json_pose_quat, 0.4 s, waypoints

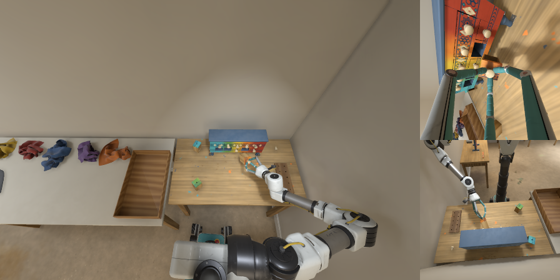R 575 -240 964, 70 32 -64, -70 8 -71, 16, tips 0 -14 198, 13 8 199, -13 8 199. Base. Camera 44 -7 2038, 54 5 -84, 8 -100 -1
{"arm": {"position": [0.575, -0.240, 0.964], "rotation": [0.390, -0.659, 0.623, -0.159], "gripper": 0.016, "thumb": [0.000, -0.014, 0.198], "index": [0.013, 0.008, 0.199], "middle": [-0.013, 0.008, 0.199]}, "base": [0.000, 0.000, 0.000]}

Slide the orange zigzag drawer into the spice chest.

{"arm": {"position": [0.563, -0.235, 0.945], "rotation": [0.352, -0.734, 0.377, -0.441], "gripper": 0.002, "thumb": [0.000, 0.004, 0.192], "index": [-0.011, -0.008, 0.188], "middle": [0.011, -0.009, 0.187]}}
